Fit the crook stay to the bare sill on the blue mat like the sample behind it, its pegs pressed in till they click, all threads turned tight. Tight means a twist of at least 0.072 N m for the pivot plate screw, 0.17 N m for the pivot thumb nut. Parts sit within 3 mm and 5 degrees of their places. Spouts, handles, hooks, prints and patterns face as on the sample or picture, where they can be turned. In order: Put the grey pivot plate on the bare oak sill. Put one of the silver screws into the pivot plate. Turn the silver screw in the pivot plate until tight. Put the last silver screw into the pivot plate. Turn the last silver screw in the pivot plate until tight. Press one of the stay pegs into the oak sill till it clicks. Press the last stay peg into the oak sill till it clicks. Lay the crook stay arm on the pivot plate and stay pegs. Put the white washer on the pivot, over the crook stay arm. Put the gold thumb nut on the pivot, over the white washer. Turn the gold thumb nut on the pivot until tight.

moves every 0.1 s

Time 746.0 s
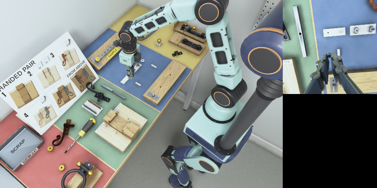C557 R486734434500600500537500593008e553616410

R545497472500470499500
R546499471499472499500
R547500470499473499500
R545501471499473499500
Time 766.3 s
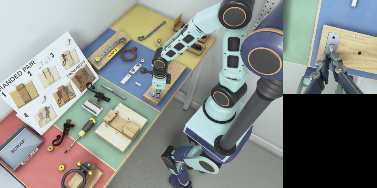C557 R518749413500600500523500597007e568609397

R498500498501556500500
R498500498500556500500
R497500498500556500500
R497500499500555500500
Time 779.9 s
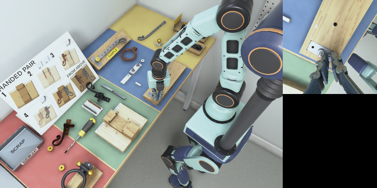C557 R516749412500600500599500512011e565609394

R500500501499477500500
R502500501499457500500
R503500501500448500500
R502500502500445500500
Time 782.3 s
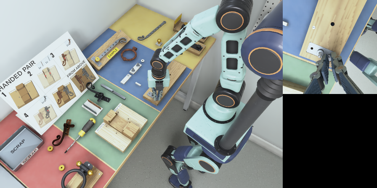C557 R516749412500600500600500505007e565609393

hold
R499501502500488500510
R499500503500473500505
R499500503499463500500
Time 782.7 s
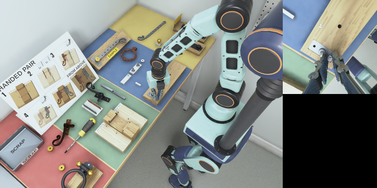C557 R516749412500600500595500531013e565609394

R500500502499457500500
R501500501500455500500
R502500501500454500500
R501500501500454500500
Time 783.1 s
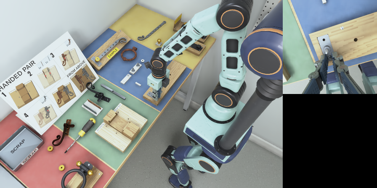C557 R516749413500600500555500583013e566609395

R500501501500455500500e503500507
R500501501499460500500
R501501501499471500487
R500502500500494500500
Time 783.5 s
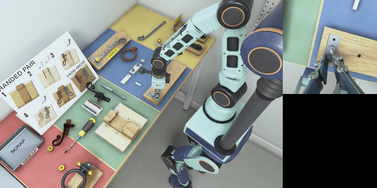C557 R517749413500600500508500600011e567609397

R500503499500517500500
R499503500500536500500
R499503500500548500500
R499503499501553500500
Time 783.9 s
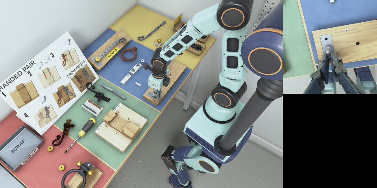C557 R516749413500600500559500581007e566609396

R499503499500553500500
R498503499500543500500
R498503500500530500510
R499501500500507500505
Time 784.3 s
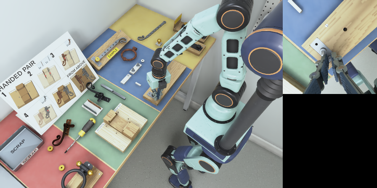C557 R516749413500600500591500541013e566609395

R500500500500484500500
R501501501499465500500
R501500501499454499500
R501500501500449500500
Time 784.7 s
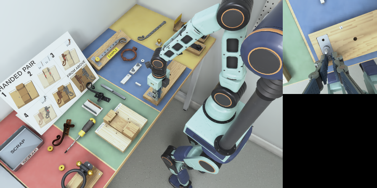C557 R516749413500600500556500583012e566609396

R500500501500450500500
R500500501500459500500
R500501501500471500487
R500502500500494500500
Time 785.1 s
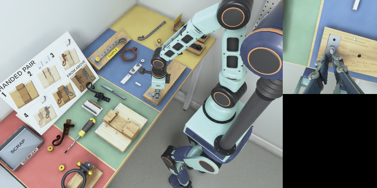C557 R516749413500600500508500600009e567609397

R500503499500517500500
R500503500500536500500
R500503500500548500500
R499503499500553499500
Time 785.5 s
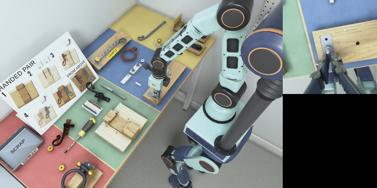C557 R516749413499600500558500581007e566609396

R499503499500552499500
R499503499500544499500
R499503499500531500510
R499501499500507500505
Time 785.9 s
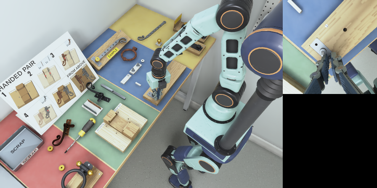C557 R516749413500600500591500541009e565609395

R500500500499484500500
R501500500499466500500
R501500501500454500500
R501500501500449500500
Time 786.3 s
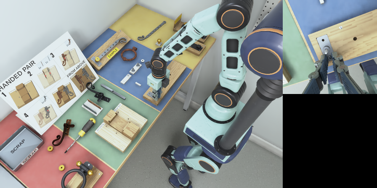C557 R516749413500600500557500582012e566609395

R500500501499449500500
R500500501499458500500
R500501501500471500487
R500502500500494500500
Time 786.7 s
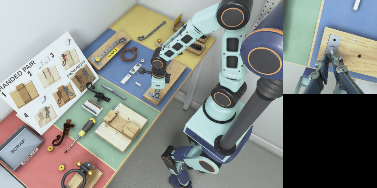C557 R516749413500600500507500600008e566609397

R500503500500517500500
R500503500500537500500
R500503499500548500500
R500503499500553499500
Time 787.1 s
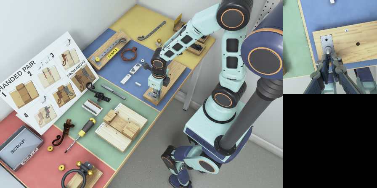C557 R516749413500600500558500581007e566609396

R500503499500553499500
R500503498500544500500
R499503498500532500500
R499503499500518500500
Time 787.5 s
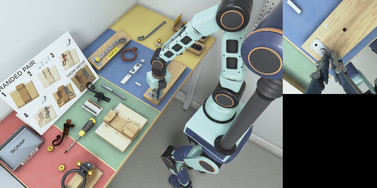C557 R516749413500600500593500538007e565609394

R499503499
hold
hold
R499501499499490500510
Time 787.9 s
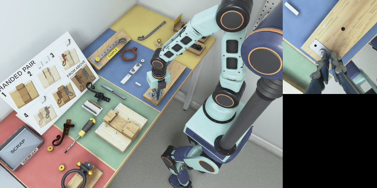C557 R516749413500600500593500537007e565609394

R500500499499477500505
R500500500500464500500
R501500501500453500500
R501500501499449500500
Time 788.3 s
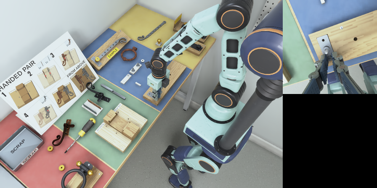C557 R516749413500600500557500582012e566609395

R501500501499450500500
R500500501500458500500
R500501501500471500487
R500502500500495500500
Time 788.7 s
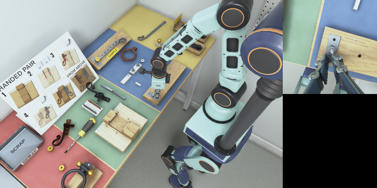C557 R517749413500600500507500600009e566609396

R500503500500518500500
R500503500500536500500
R500503499500548500500
R500503499500553499500
